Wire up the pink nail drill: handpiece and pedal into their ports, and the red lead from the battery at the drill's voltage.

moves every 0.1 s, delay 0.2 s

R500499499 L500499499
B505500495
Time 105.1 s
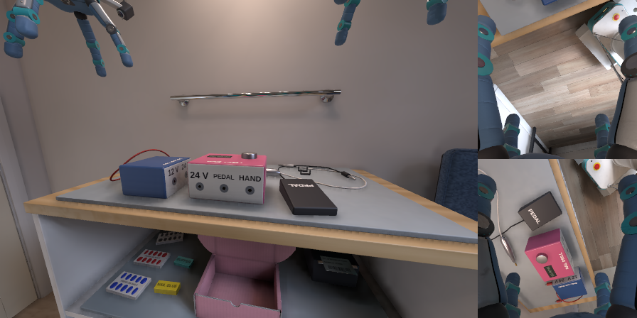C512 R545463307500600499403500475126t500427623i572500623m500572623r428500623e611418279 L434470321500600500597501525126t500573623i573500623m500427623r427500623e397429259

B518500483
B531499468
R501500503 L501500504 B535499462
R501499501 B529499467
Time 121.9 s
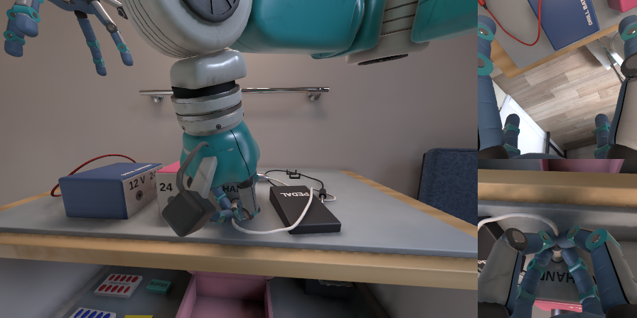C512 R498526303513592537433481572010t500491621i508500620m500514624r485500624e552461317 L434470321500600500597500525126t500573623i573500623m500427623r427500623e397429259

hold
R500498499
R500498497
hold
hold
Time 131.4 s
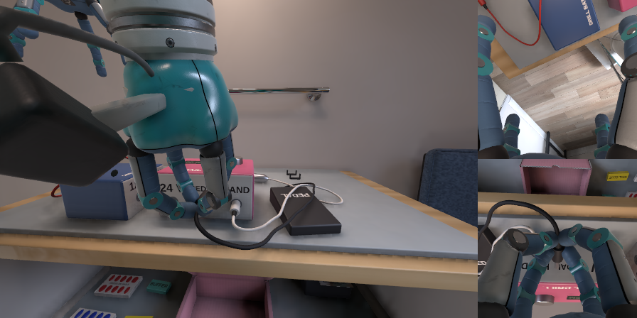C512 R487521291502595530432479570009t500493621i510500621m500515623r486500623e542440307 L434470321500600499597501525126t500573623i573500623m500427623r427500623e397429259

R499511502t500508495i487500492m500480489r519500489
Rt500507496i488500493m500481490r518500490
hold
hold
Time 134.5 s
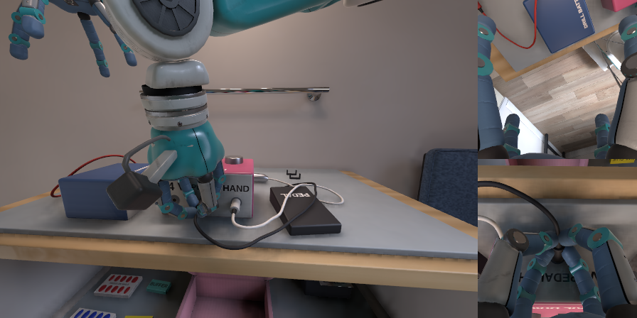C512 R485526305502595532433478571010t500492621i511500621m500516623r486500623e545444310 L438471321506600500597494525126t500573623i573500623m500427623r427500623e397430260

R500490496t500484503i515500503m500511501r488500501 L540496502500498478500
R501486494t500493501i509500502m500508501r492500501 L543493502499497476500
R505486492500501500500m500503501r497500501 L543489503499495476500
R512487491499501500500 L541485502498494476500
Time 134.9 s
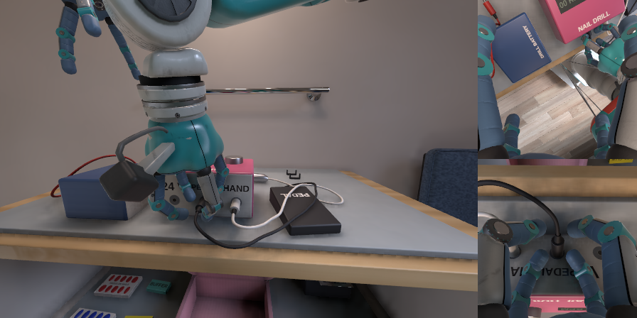C512 R485523304502595532433477571036t500475623i524500623m500525623r475500623e545442310 L456470323538593501589463529126t500573623i573500623m500427623r427500623e397435263

R520484494497500500500 L539482503497493475500e499509505
R527480498495499500500 L537479504496492475500
R535475503494497500500 L534476506495491475500
R541472506494495500500 L531474507494490475500
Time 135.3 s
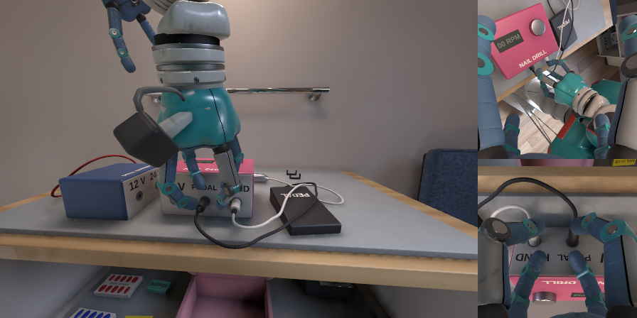C512 R493516302502596528433480572037t500475623i525500623m500525623r475500624e555438310 L474462325569572504566436539126t500573623i573500623m500427623r427500623e396440265

R543470509493494500500 L527472509493489476500
R543469510493495500500e559493489 L524471511492489476500
R541470510493495500500e554495485 L519470513490488475500
R538472510494495500500e547500485 L514472515489487476500
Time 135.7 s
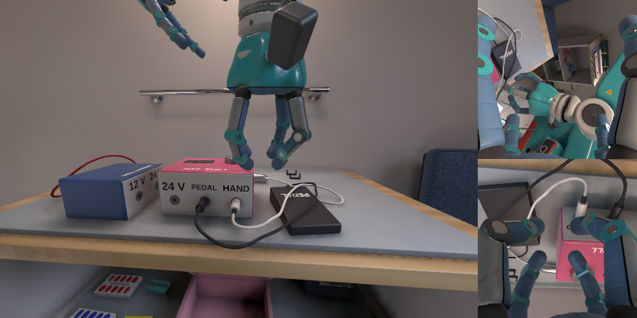C512 R512504306500598518428487568037t500475623i525500623m500525623r475500624e581435308 L487450330589543511531422555126t500573623i573500623m500427623r427500623e397445268

R531478508495495499500e536501487 L509476514490488480500
R523484506496496499500 L506481512491491485500
R512490502 L502489506495495492500
R504496500 L501496502499498497500
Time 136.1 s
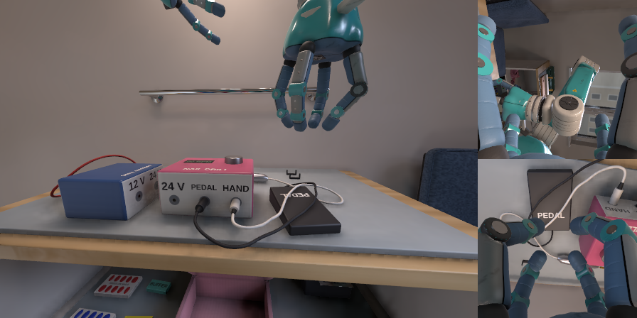C512 R526494309499599510423493563037t500475623i525500623m500525623r475500624e598435302 L492439337596517523496428569126t500573623i573500623m500427623r427500623e397449270

hold
hold
hold
hold
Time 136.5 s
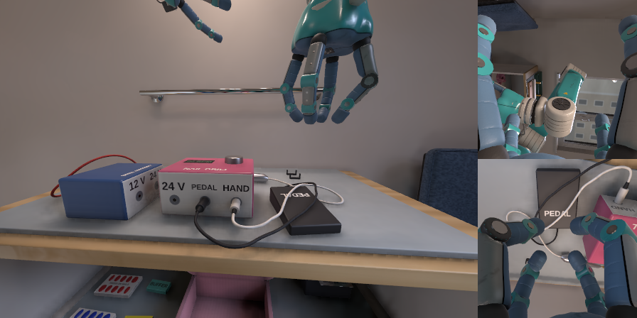C512 R527494310499600510423493563037t500475623i525500623m500525623r475500624e599435302 L492438338596515525493429570126t500573623i573500623m500427623r427500623e397449270

L500498497
L501497497
hold
hold
hold
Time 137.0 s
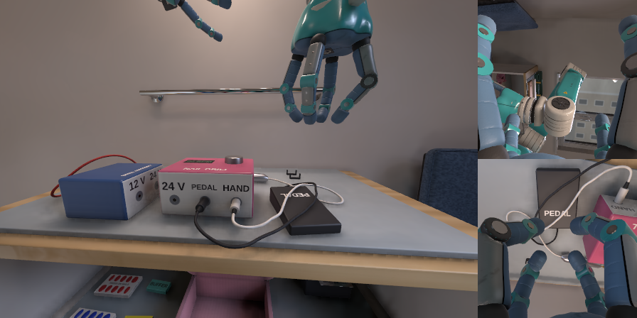C512 R527494310499600510423493563037t500475623i525500623m500525623r475500624e599435302 L492438337596515525493428570126t500573623i573500623m500427623r427500623e397449270

hold
L501497498499500499500
L503494498499500497500
L505491499498500495500e502500501
L507488499497500492500e503498501
L508485499496499490500e503501502
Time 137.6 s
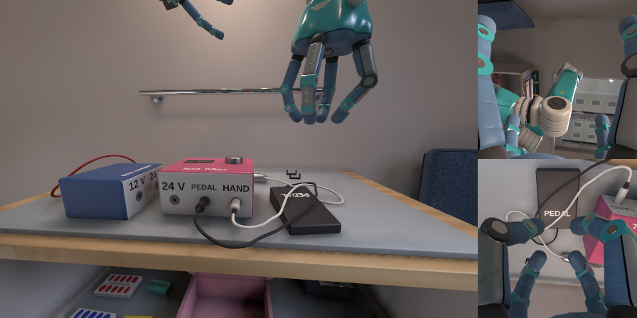C512 R527494310499600510423493563037t500475623i525500623m500525623r475500624e599435302 L493436337596512525491430571126t500573623i573500623m500427623r427500623e397449270

L508484500494498488500e503503503
L508481502492498486500e504503503
L508480504491497485500e505501503
L507481506489496484500e505504504
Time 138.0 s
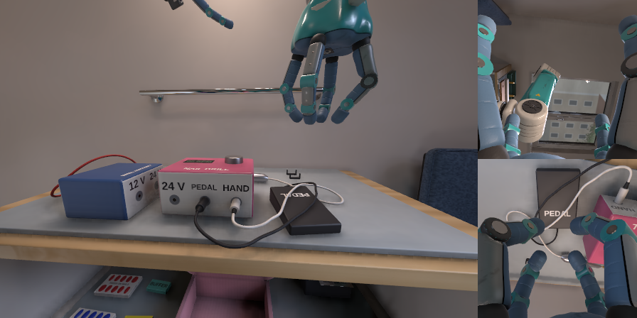C512 R527494310499600510423493563037t500475623i525500623m500525623r475500624e599435302 L497429338596496526476440576126t500573623i573500623m500427623r427500623e399449271

L506482508487495484500e506504505
L505486512485494484500e507504505
L505489514483494484500e508503505
L505495515480494485500e508504505
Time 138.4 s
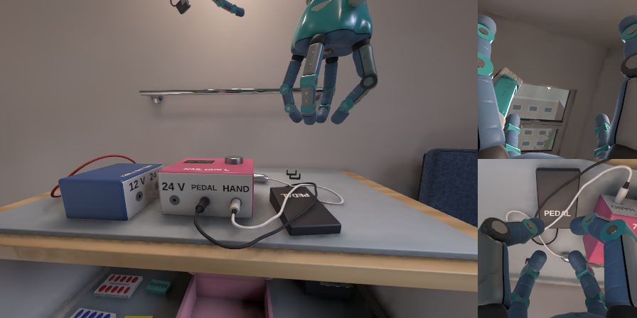C512 R527494310499600510423493563037t500475623i525500623m500525623r475500624e599435302 L499421343591478536458464583126t500573623i573500623m500427623r427500623e402451273

L505502516478493487500e508504505
L507510516475493490500
L508516515473494492500
L510523511472495494500e509505505
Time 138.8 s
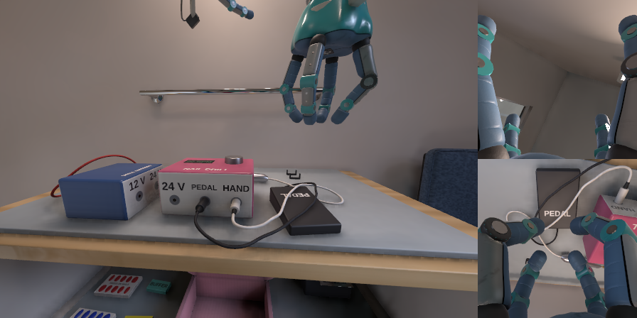C512 R527494310499600510423493563037t500475623i525500623m500525623r475500624e599435302 L501423351581477554445502584126t500573623i573500623m500427623r427500623e405452275

L512531507471496497500e509505505
L514538502469498499500e509506505
L512544498466499501500e506505503
L504553495461498502500e504505503
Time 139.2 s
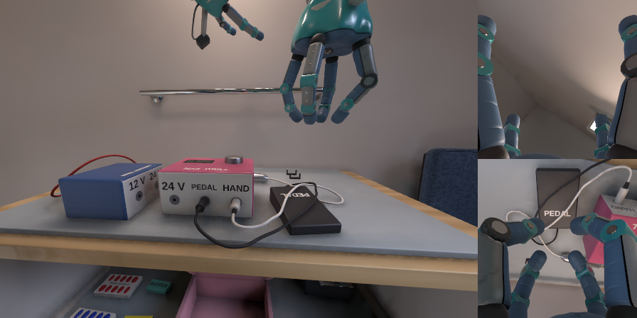C512 R527494310499600510423493563037t500475623i525500623m500525623r475500624e599435302 L506437355576498564442541570126t500573623i573500623m500427623r427500623e409454277

L492560492456495504500e499505501
L480564489454491505500
L472560486456489506500
L468554482459488506500
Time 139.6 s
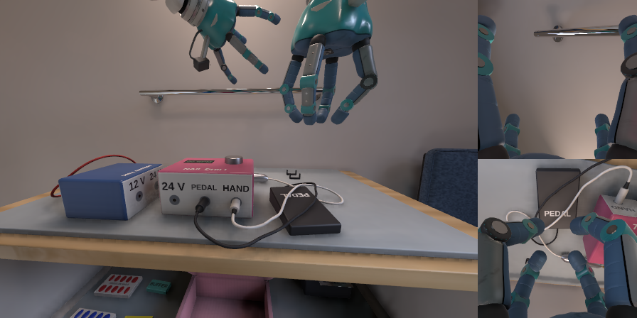C512 R527494310499600510423493563037t500475623i525500623m500525623r475500624e599435302 L503465351571542557436571527126t500573623i573500623m500427623r427500623e409456278

L467547478461488506500
L469539475465489507500
L472532474469490508500
L474526474472491507500
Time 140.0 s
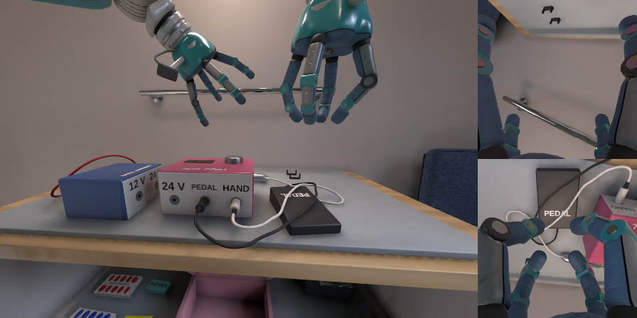C512 R527494310499600510423493563037t500475623i525500623m500525623r475500624e599435302 L489487341557575533430565472126t500573623i573500623m500427623r427500623e404458277

L477520475476492506500
L481515477480494506500
L485510480484496506500e496506499
L488506484487497504500e497504499
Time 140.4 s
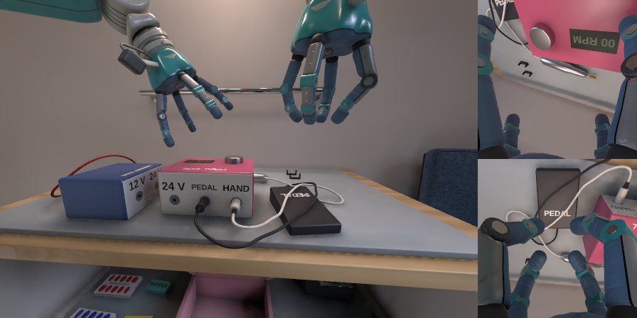C512 R527494310499600510423493563037t500475623i525500623m500525623r475500624e599435302 L478498330547588508430542443126t500573623i573500623m500427623r427500623e401459275

L491504488491498503500e497503499
L495501493495499502500
L499500497
hold
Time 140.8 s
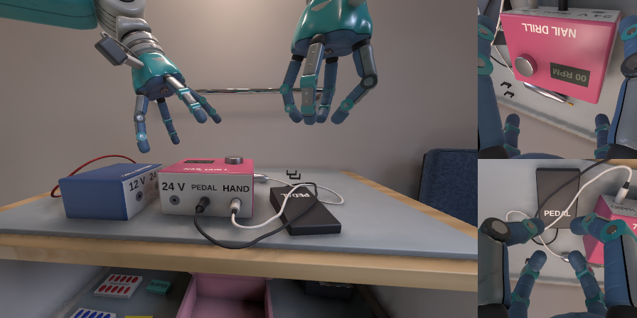C512 R527494310499600510423493563037t500475623i525500623m500525623r475500624e599435302 L474500324542591497431530435126t500573623i573500623m500427623r427500623e400461275

hold
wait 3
L500498500
hold
hold
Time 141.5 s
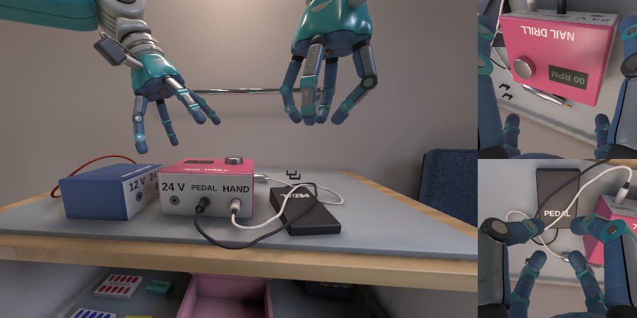C512 R527494310499600510423493563037t500475623i525500623m500525623r475500624e599435302 L474500324542591497431530435126t500573623i573500623m500427623r427500623e400461275

hold
L499506498500499500500
L498514497
L496520496
L496523495
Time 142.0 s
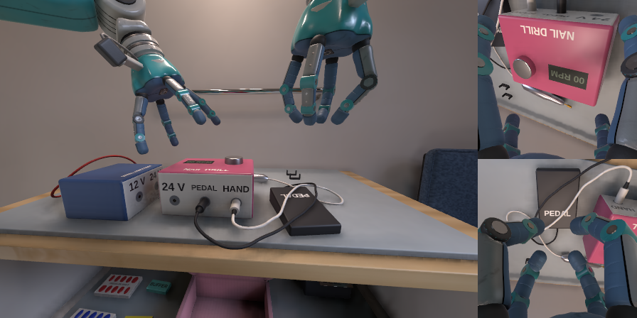C512 R527494310499600510423493563037t500475623i525500623m500525623r475500624e599435302 L474503324542591497431530434126t500573623i573500623m500427623r427500623e399463275

L497525496
L497524498
L495518500500499500500
L493511500e493503496
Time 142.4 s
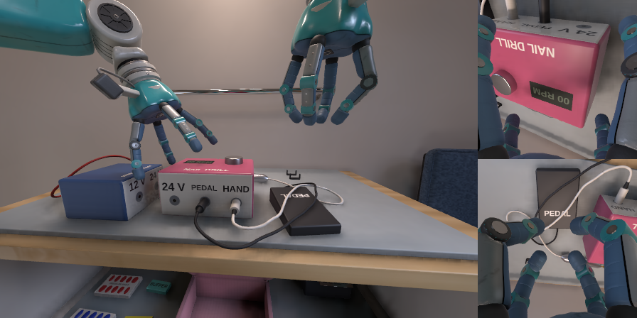C512 R527494310499600510423493563037t500475623i525500623m500525623r475500624e599435302 L472514322542591497431530434126t500573623i573500623m500427623r427500623e396470274

L489505498
L487500497
L483499496500500501500
L478500495r497500499
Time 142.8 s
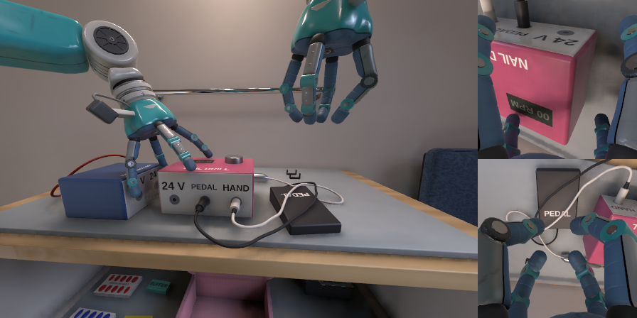C512 R527494310499600510423493563037t500475623i525500623m500525623r475500624e599435302 L469518322543590497431531434126t500571624i573500623m500427623r429500624e393470273

L475501495t500505498r494500498
L472503494t500508497r492500497
L470504494t500509496r490500495
L469507494t500509496r488500495
